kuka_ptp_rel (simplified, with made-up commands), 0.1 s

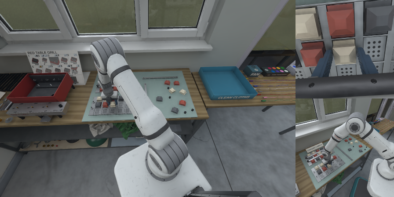R joints -12 51 99 0 29 36, 600 112 35, 0 0 -100, -42 -91 -1, 47. Torso joints 549. Base. Head -27 52. Camera -9 116 793, 55 -28 -79, -46 -89 0

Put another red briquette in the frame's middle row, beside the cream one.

PTP_REL {A1 0.55, A2 -0.94, A3 0.34, A4 0.03, A5 0.65, A6 -1.06}
